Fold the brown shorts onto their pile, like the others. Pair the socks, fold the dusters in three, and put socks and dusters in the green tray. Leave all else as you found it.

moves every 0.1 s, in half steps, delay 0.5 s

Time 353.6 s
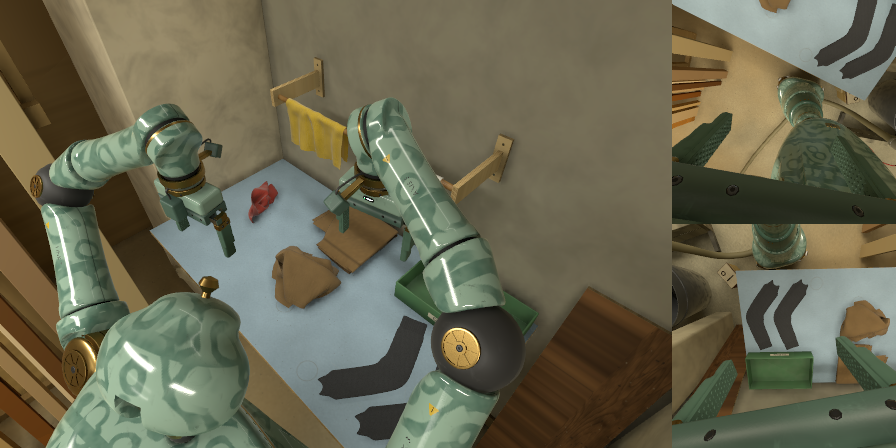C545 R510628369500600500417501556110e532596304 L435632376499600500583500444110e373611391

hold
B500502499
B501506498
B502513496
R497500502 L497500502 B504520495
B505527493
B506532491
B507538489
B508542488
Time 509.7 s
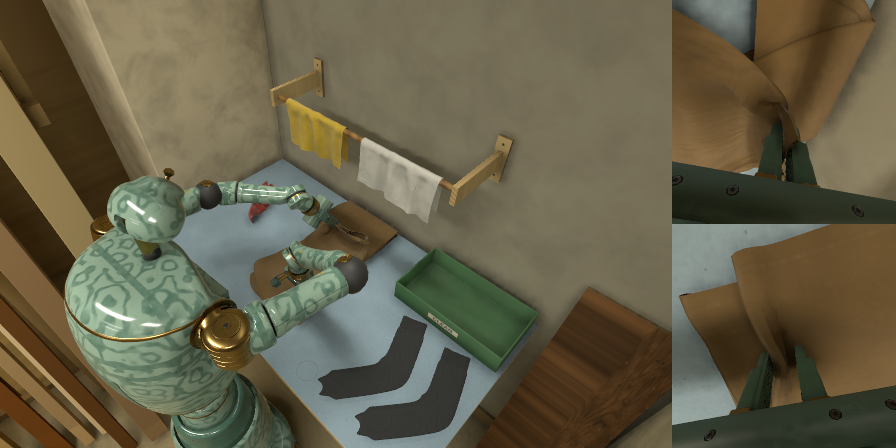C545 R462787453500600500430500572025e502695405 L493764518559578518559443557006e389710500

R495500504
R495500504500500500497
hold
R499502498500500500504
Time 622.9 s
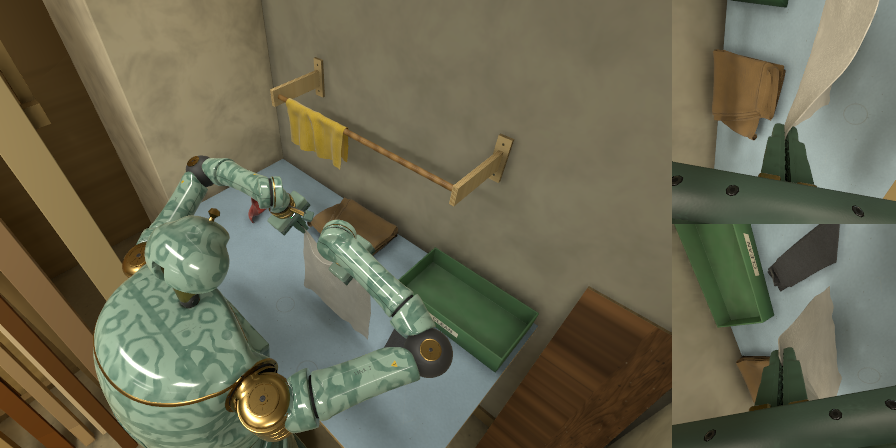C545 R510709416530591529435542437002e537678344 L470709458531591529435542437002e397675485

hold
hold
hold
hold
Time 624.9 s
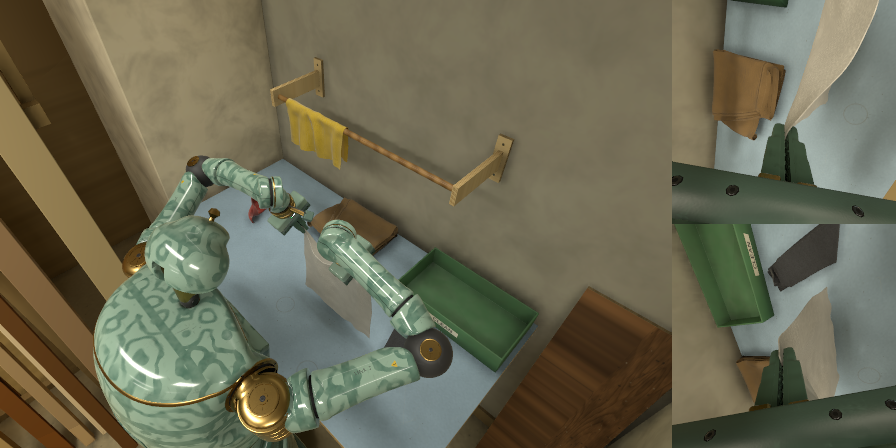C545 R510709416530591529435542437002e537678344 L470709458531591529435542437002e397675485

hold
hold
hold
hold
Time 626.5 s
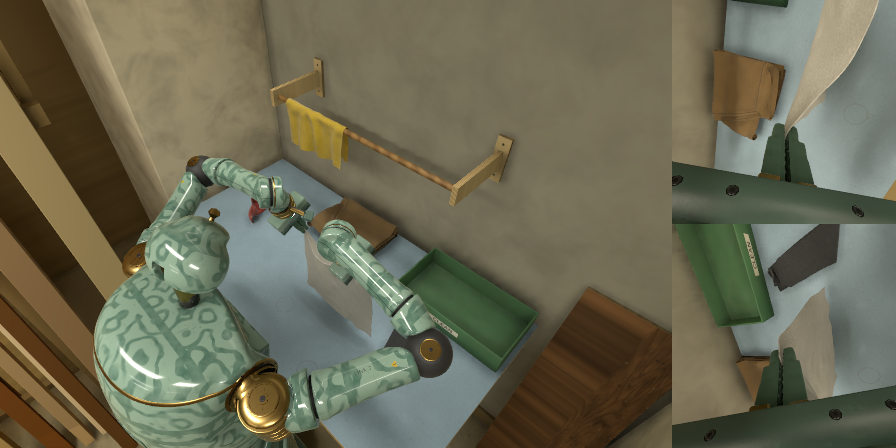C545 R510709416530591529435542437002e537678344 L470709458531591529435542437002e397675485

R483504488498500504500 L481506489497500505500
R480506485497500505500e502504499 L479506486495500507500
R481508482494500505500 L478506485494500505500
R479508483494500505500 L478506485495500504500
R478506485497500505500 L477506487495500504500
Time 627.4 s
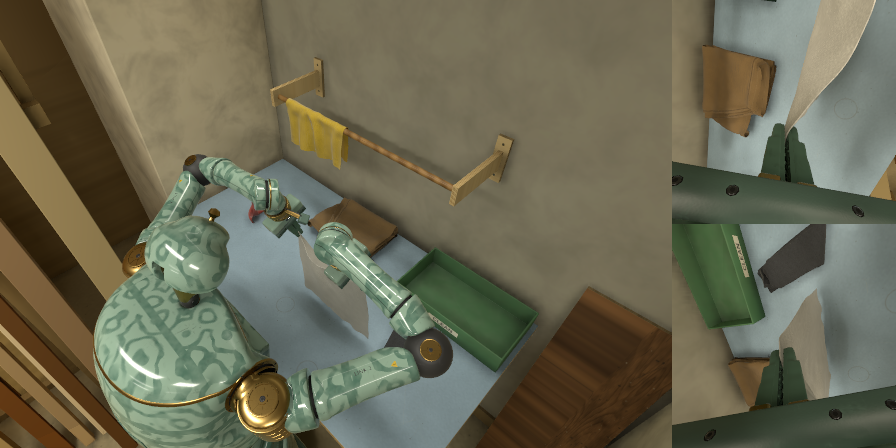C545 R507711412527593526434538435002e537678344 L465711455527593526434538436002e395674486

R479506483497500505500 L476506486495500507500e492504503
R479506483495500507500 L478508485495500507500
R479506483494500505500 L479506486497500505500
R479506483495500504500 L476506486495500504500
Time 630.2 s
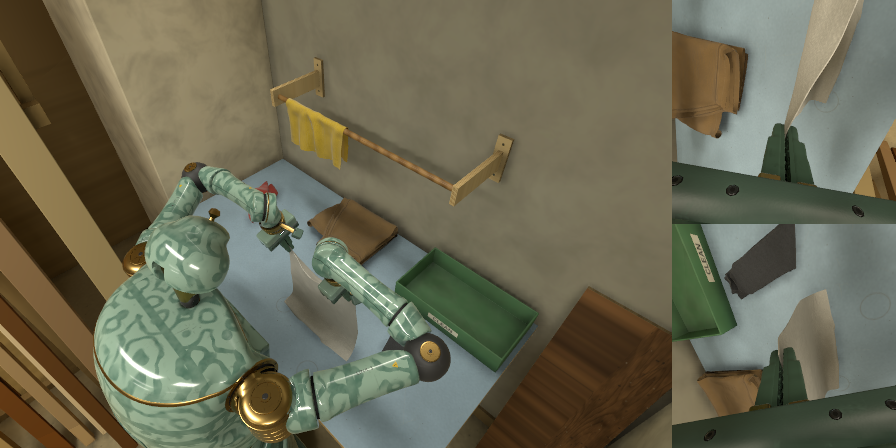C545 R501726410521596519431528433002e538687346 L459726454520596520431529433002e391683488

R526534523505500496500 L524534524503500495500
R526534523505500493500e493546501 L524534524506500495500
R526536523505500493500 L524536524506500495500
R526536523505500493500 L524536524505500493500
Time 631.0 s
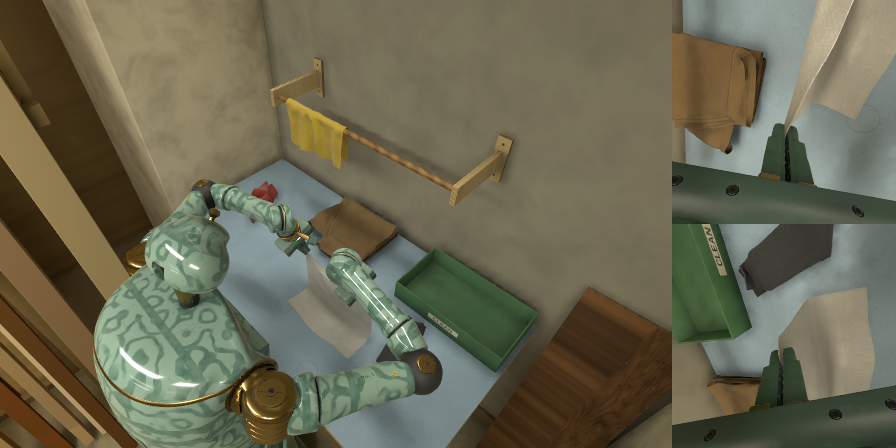C545 R513741421527593525433537435002e536705347 L470742465527593526434537435002e393700488

R527534524505500493500 L526534526505500493500
R526534523506500495500 L524534524505500496500
R526534523505498496500 L524534524505500496500
R527532524505498496500 L526532523503500495500
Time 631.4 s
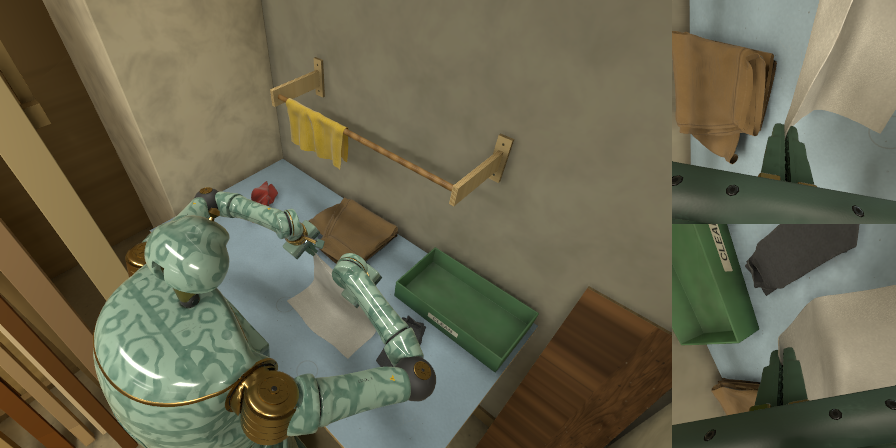C545 R518749426530591529435542437002e535713347 L475749470530591530435542437002e394707486

R524532524505500496500 L524532524503500495500
R518526519 L519526521
R513518513503500498500 L513518513
R508508507 L507508505502502499500
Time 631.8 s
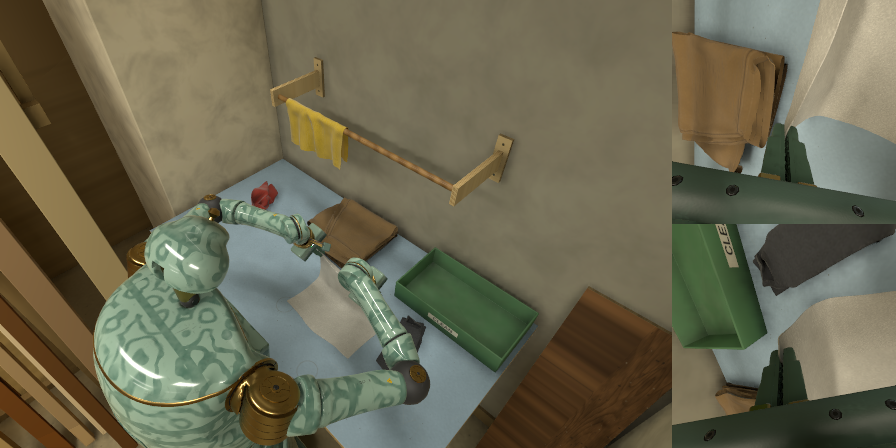C545 R524757432534589532436546438002e532719347 L481757476533589533437546438002e395712485

hold
hold
hold
hold
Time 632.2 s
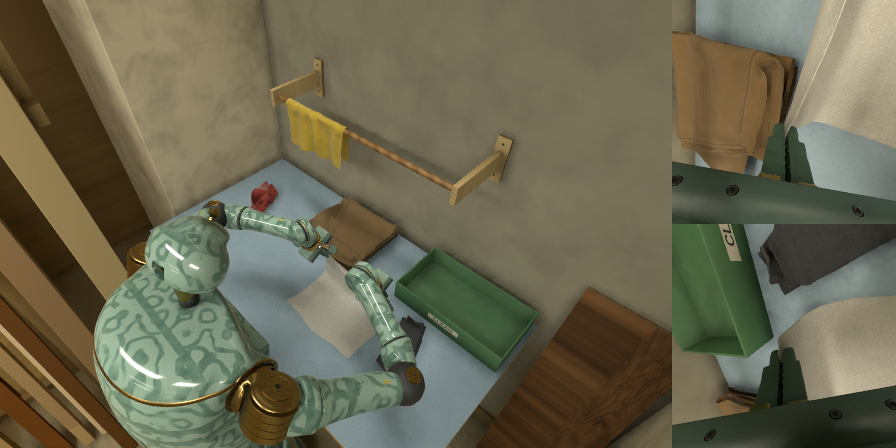C545 R529764437535587534437549439002e530723348 L486764481535587534438549439002e397717483

R499506496500500497500 L498506497502500499500
R497516492 L495514497503500498500
R494524489503500498500 L491524495503500498500
R493528488505500496500 L487530490502500496500
R490532485505500496500 L487530487503500495500
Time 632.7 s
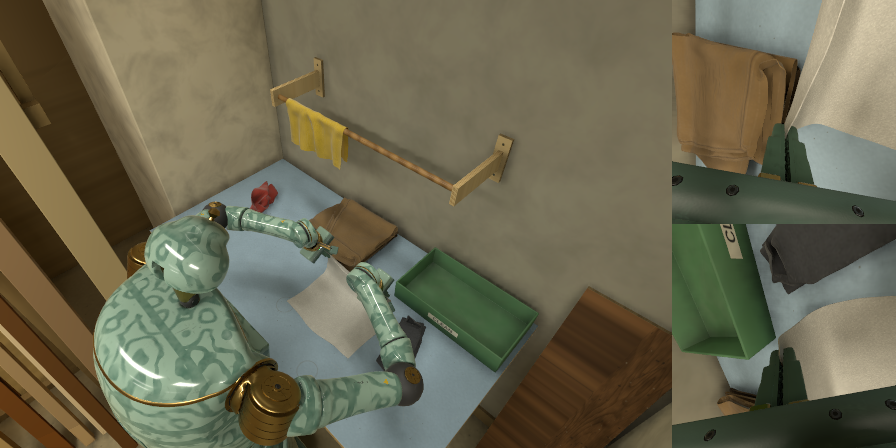C545 R530765438535587535438550439002e530723349 L487765482536587535438550440002e397717483

R486530483503500495500 L486530486505500496500
R485528481 L483528485505500496500
R485528484502500496500 L482528484505500496500
R482528484505500496500 L482526484
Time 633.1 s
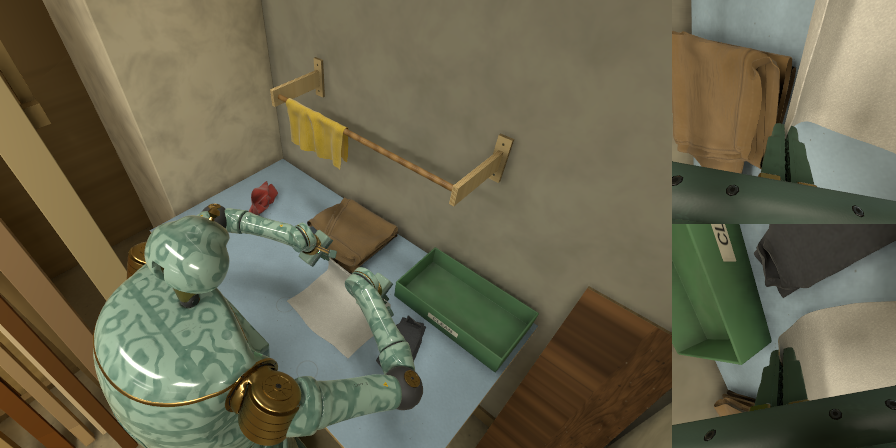C545 R529769436537586536439552440002e530725347 L486769481537586536438552441002e396719482

R481526482505500496500 L481526482503498498500
R479524481 L479524481
R481522479 L479524481502500499500
R478522479 L478524479
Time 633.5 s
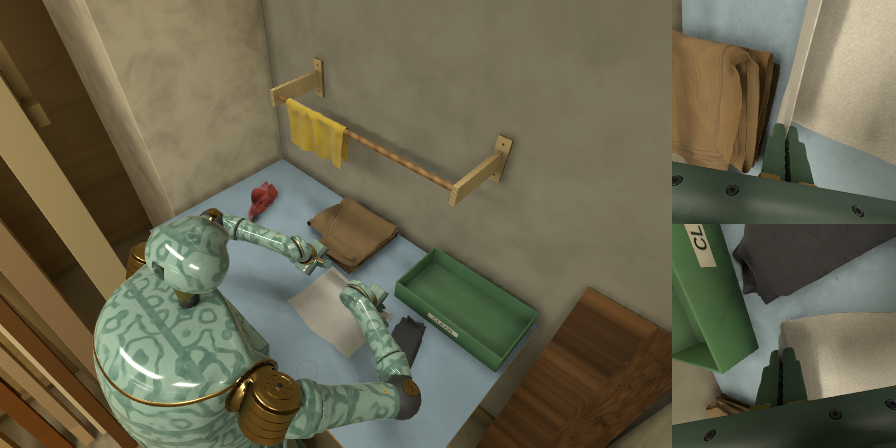C545 R527775433539584538440554441002e529729343 L483775478540583538440555442002e393723481

R478522479 L478520479
R481516482 L481516482
R486510486 L486510488
L492506493
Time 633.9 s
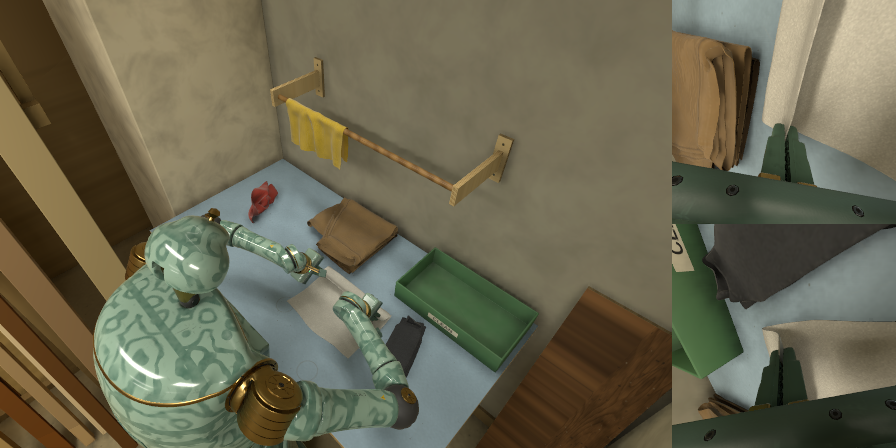C545 R522782429541582540441557443002e527734339 L478782473541582540441557443002e389728480

R498502497
hold
hold
R492490493499500498519 L492490493500500500519
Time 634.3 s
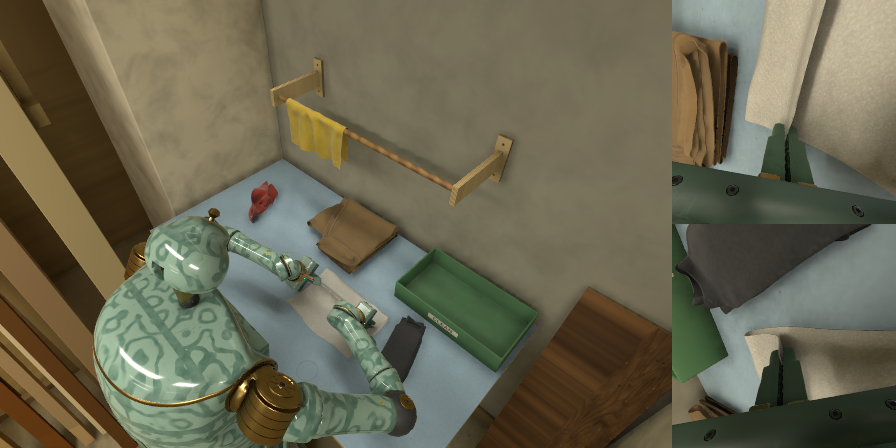C545 R518785425541582540441557443002e526736337 L475785470541582540441557443002e387730479

R487484487499500498522 L484484487500500500522
R481484482498500501500 L481484482498500501500
R478488479498500504503 L480490478497500502503
R478490479497500505500 L480490478495500504500
R478492479492500506500 L480490478493500508500
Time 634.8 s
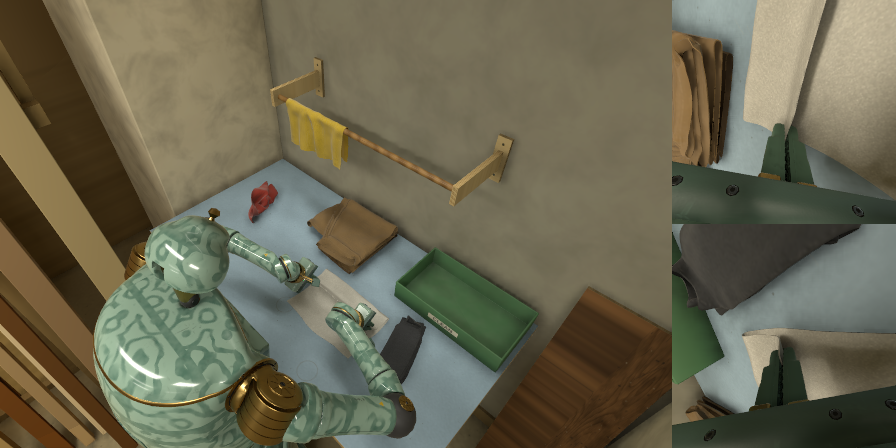C545 R518786425541582540441557443002e526736336 L474786470541582540441557443002e387730479

R478490479490500510500 L480488478492500509500
R477488480489500512505 L481488477489500512505
R478488479487502513500 L481488477487500513500
R478486482487500513500 L484488477487500513500
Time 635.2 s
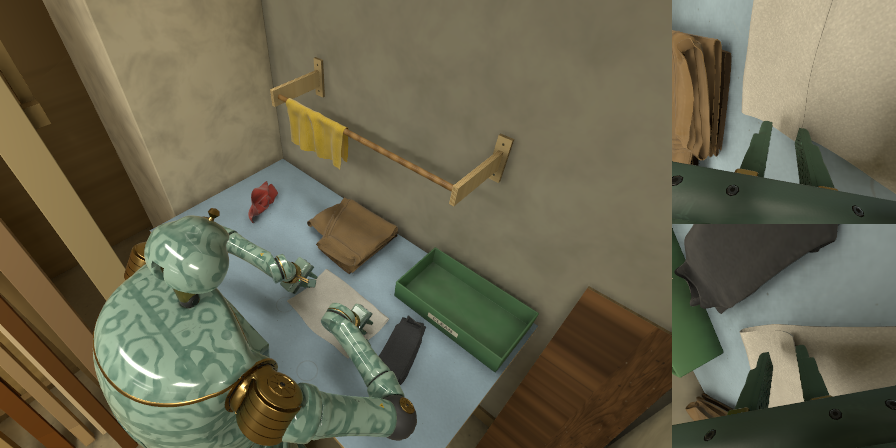C545 R514783420539583539440555442027e526736334 L470783465540583538440555442027e385730479

R487490490 L489492486
R496496495497500502500 L495496494498500504500
R499500498
hold
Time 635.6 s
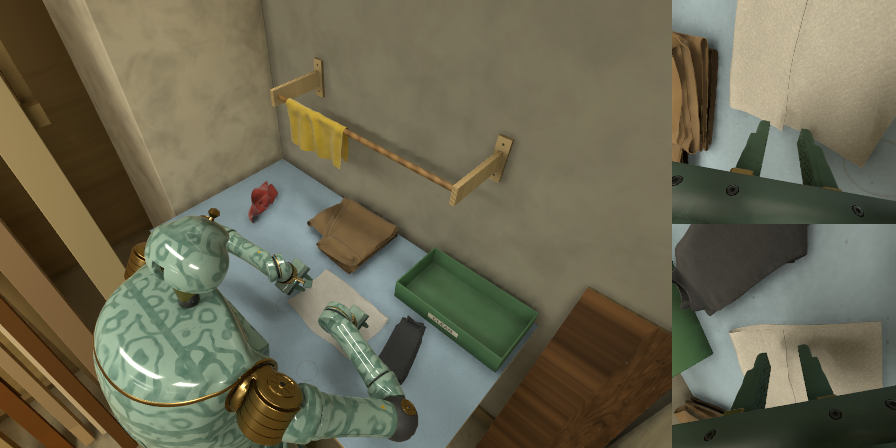C545 R510781417534588533437548438032e526735335 L466781461535588534437548439032e385729480

hold
hold
R494500492497500505503 L494500492495500504503
R486500486490500510505 L488500484490500510505
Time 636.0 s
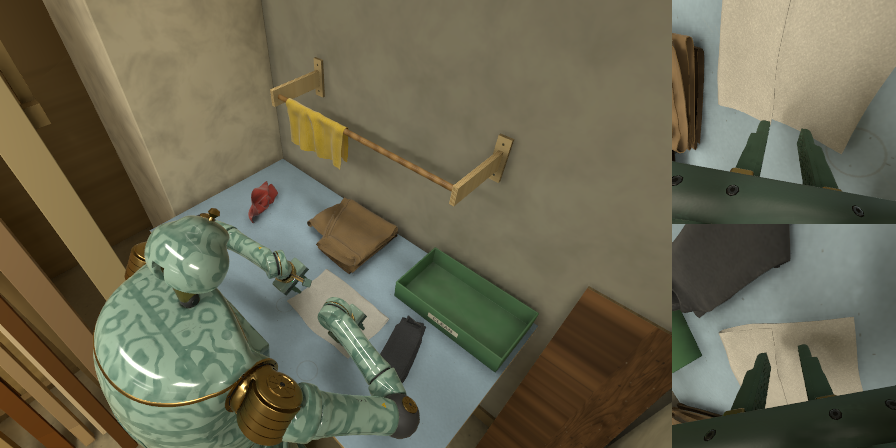C545 R507779414529591528435541436032e527734335 L464779458529591528434541437032e386727480

R478502479484500515500 L483500475484500515500
R474502477482500519504 L480502472481498518504
R473502476479502522500 L479502471479498522500
R474502474479502522500 L479502471479500522500
R476510476481500521500 L480510472481500521500
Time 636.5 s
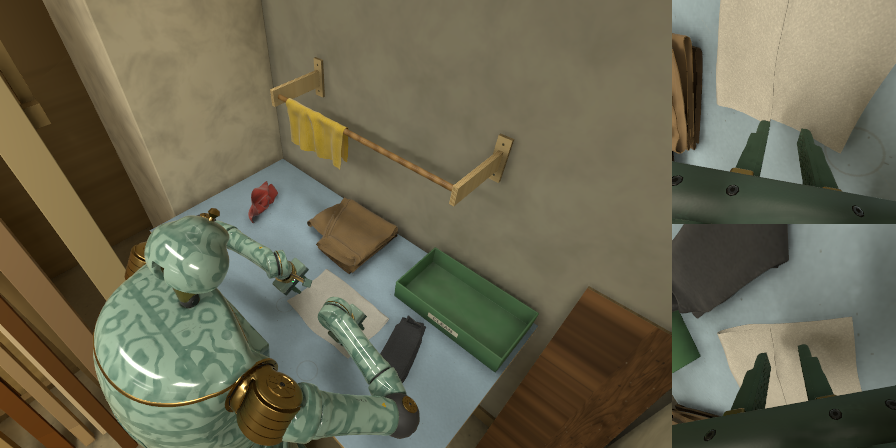C545 R507779413528592527434539436035e527734335 L464779458528592527434539436035e386727481

R478518479482500519500 L482518474482500519500
R482524484487500516500 L487524480486500514500
R488524489490500510500 L490524485490500510500
R492516493 L494516492
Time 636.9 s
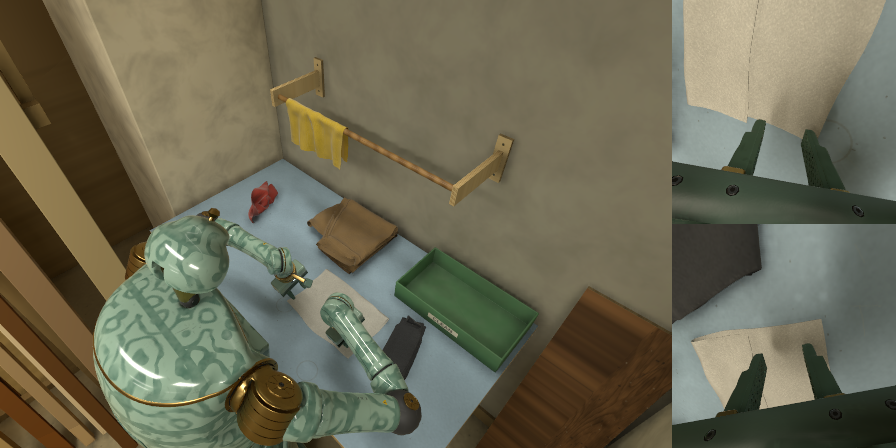C545 R502780409516598514430521432041e528732337 L459780452516598515430522432041e389725481

L498504497498500501500
hold
R500498500
L500500500
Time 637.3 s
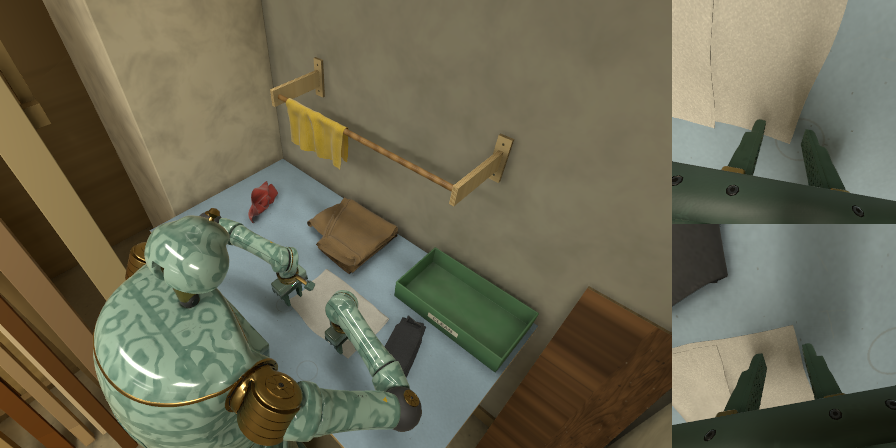C545 R497784404501600501428502430041e528732338 L456784447502600501429502430041e391726480

R500504500 L501506502
R500512500 L501512502
R499516498 L501516502
R499514498 L501514502
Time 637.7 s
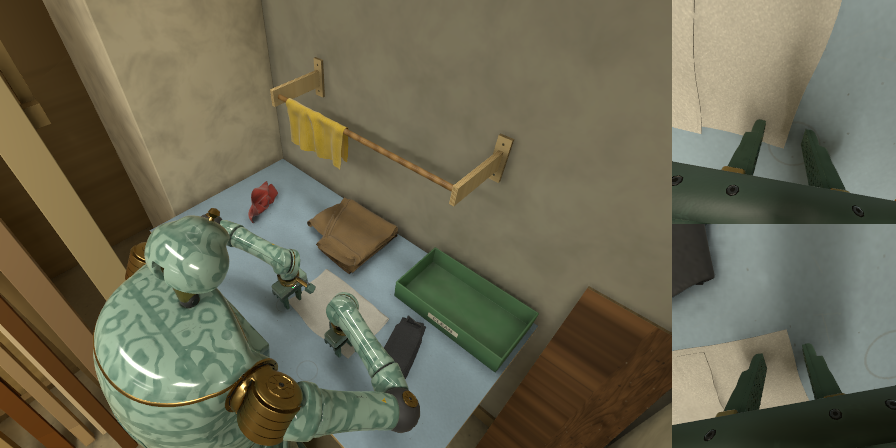C545 R496785404500600500428500430041e528733338 L455785446500600500428500430041e391727480

R500508500 L501508502
hold
R500502500
hold
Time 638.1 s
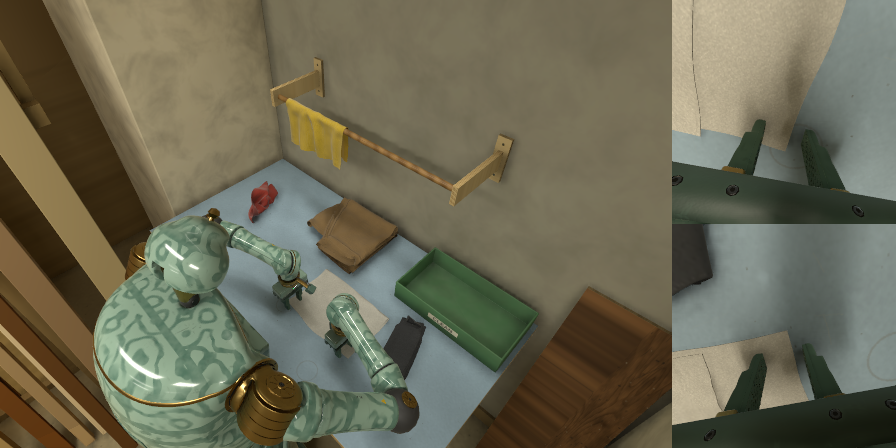C545 R496787404500600500428500430041e527733338 L456787446500600500429500430041e391727480

hold
L500504500
R500504500
hold
R500504500498500501500
hold
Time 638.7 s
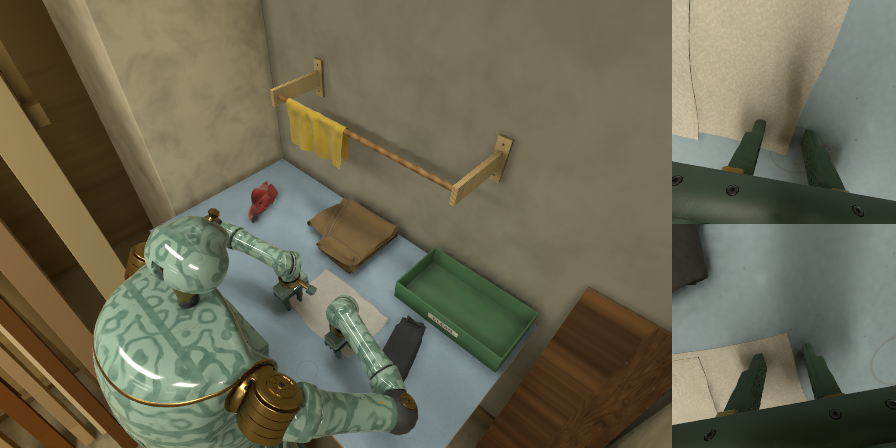C545 R496788404501600500428500430041e527734338 L456788446500600500429501430041e391728479

hold
R503504500500500500496 L501504502498500501496
R505504503500500500490 L502504503498500501490
R505504503 L504504505
R504504505500500503494 L504504505500500500494
R505504506 L505504506
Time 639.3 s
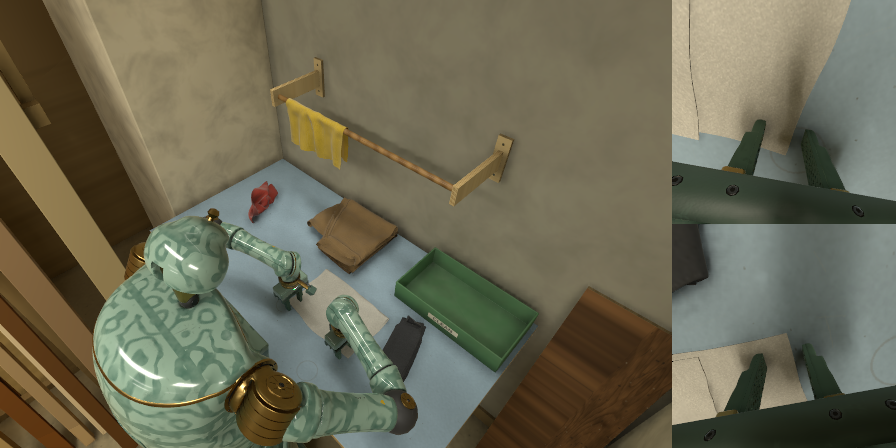C545 R496788404501600500428500430041e527734338 L456788446501600500429501430041e391728479

R505504503498500501494 L504504505498500501494
R507504505 L505504503
R505504503500500500495 L505504503500500500495
R505504503 L505504506
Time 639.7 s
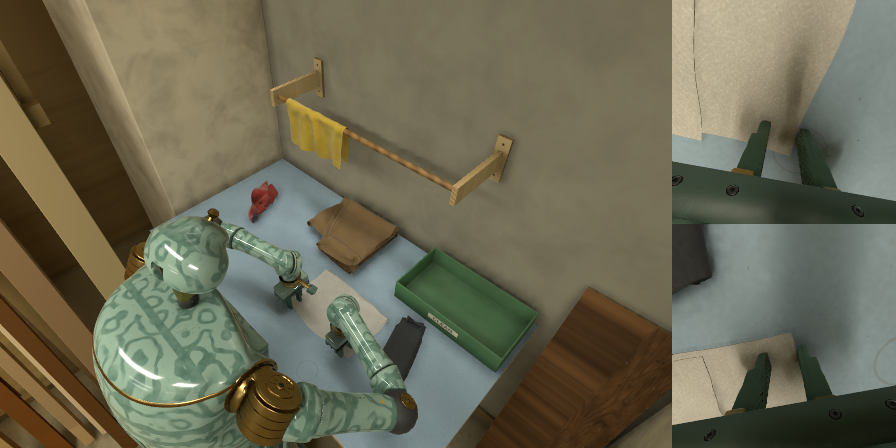C545 R497788404501600500428500430025e527734338 L457788447500600500429500430024e391728479

R505504503500500500496 L505504506500500500496
R507504505 L505504506
R507504505 L505504503
hold
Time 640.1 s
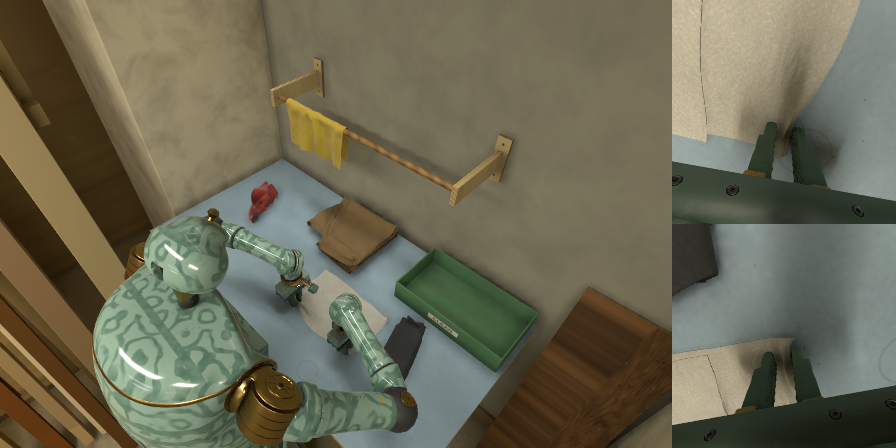C545 R498788405500600499428500430013e527734339 L458788448500600500429500430013e392728479

L501504502
hold
hold
R500504500500500500495 L501504502500500500495
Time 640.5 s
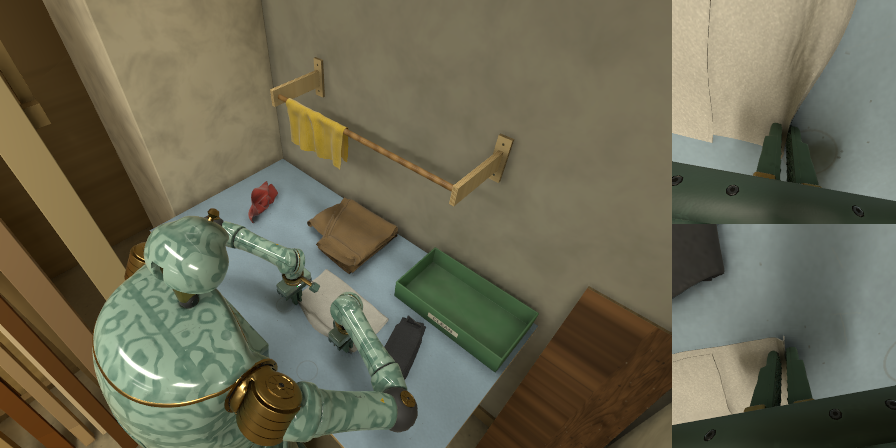C545 R499788406500600500428500430008e527734339 L459788449500600500428500430007e393728479

hold
hold
hold
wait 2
R503494500 L501496502
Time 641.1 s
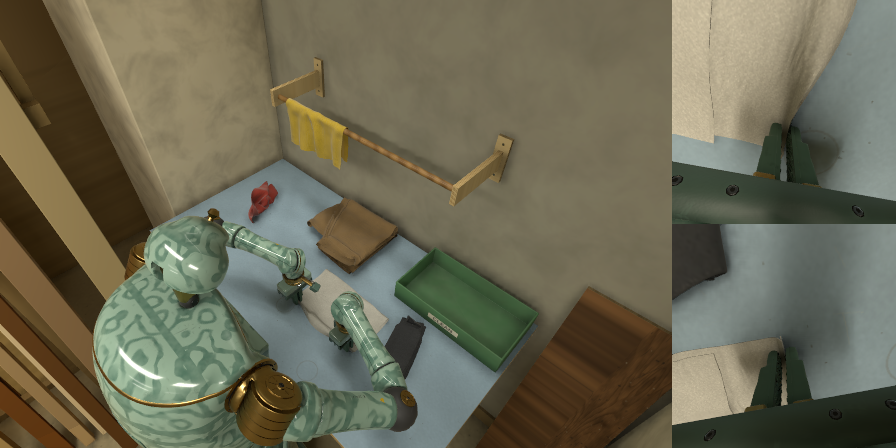C545 R499788407500600500428500430003e527734339 L459788449500600500428500430006e393728479

R504484502 L502484503
R508472507 L507472505
R510464510 L509464508
R512464511498500501500 L512464511498500501500
R514466514497500502500 L514466514497500502500
R517468518497500505500 L517468518495500504500
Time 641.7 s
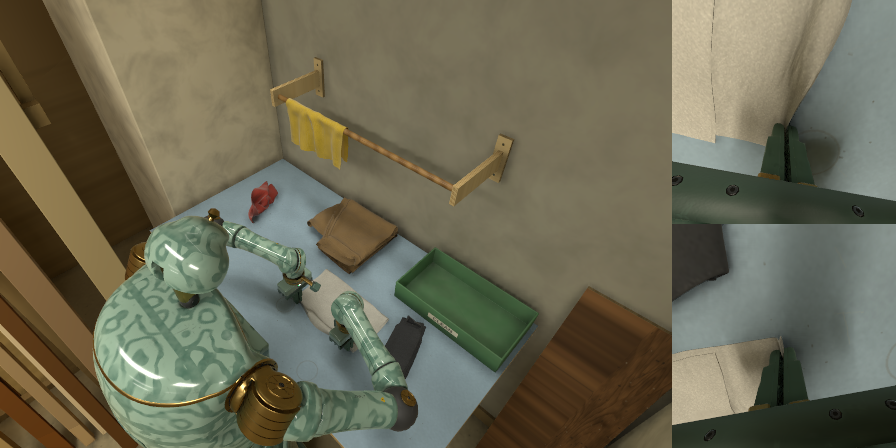C545 R500787407500600500428500430003e527734339 L459788450500600500428500430002e393728479

R521472519497500505500 L519472521495500507500
R523478520494500505500 L522478521495500507500
R525482521494500505500 L523482523494500505500
R526486523495500507500 L523486523494500505500
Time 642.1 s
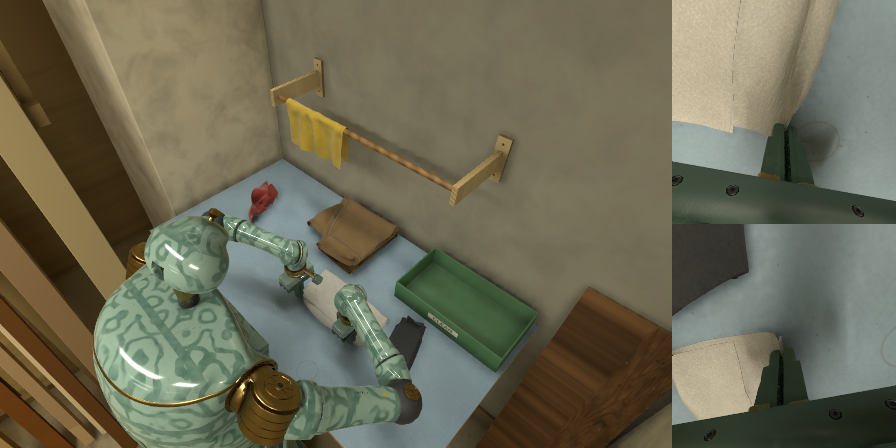C545 R502780409500600499428499430003e529729341 L461780452500600500429500430002e394724481

R526488526495500507500e494496525 L523490523495500507500
R526494526495500507500 L524494524495500507500
R527500524494500505500 L524498524495500507500
R526506523492500506500 L524504524492500506500
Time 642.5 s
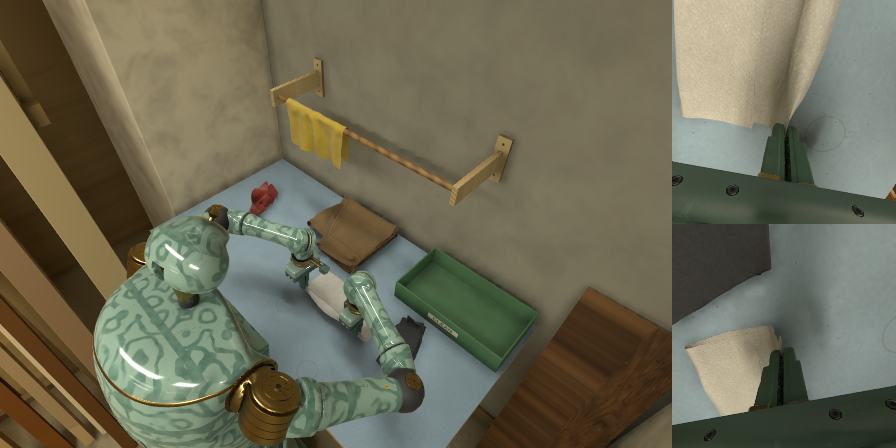C545 R507775413496600495429494430003e530725346 L466775456496600496428494430002e399719482

R524510524493500508500 L524510524493500508500
R523514523493500508500 L523516523493500508500
R523518520493500508500 L523518523493500508500
R521522519492500506500 L521522519493500508500
